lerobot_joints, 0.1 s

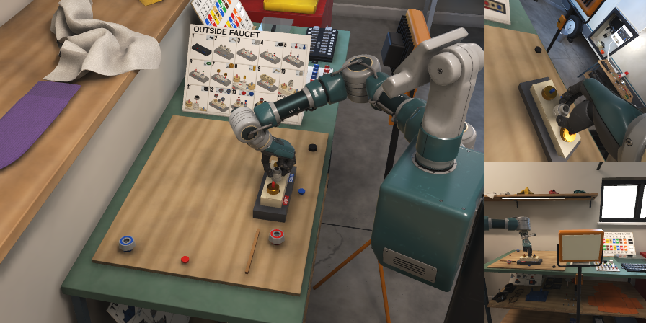R joints 88 39 -106 87 -95 110 -6, 509 -247 101, 0 -1 -100, -57 -82 1, 21, tips 14 25 124, 23 62 126, 7 61 126, -10 42 56, -22 42 51. Torso joints 786. Base. Camera -121 940 1152, 42 -67 -60, -85 -53 0
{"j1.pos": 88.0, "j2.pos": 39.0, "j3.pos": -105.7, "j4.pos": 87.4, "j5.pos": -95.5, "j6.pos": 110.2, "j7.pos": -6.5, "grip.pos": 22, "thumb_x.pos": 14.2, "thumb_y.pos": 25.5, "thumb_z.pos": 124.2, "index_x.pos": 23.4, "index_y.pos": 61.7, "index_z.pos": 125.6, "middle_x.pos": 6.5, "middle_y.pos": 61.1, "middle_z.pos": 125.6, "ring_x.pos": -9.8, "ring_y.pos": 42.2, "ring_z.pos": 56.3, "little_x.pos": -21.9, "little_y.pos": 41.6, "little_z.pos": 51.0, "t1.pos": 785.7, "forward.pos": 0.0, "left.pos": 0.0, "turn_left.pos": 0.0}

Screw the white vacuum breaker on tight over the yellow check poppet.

{"j1.pos": 89.5, "j2.pos": 36.8, "j3.pos": -109.4, "j4.pos": 76.1, "j5.pos": -78.4, "j6.pos": 107.7, "j7.pos": 12.6, "grip.pos": 7, "thumb_x.pos": 16.2, "thumb_y.pos": 42.2, "thumb_z.pos": 120.0, "index_x.pos": 22.0, "index_y.pos": 53.7, "index_z.pos": 123.1, "middle_x.pos": 5.8, "middle_y.pos": 52.0, "middle_z.pos": 122.2, "ring_x.pos": -9.9, "ring_y.pos": 41.9, "ring_z.pos": 56.2, "little_x.pos": -21.2, "little_y.pos": 40.8, "little_z.pos": 51.6, "t1.pos": 789.7, "forward.pos": 0.0, "left.pos": -0.1, "turn_left.pos": 0.0}
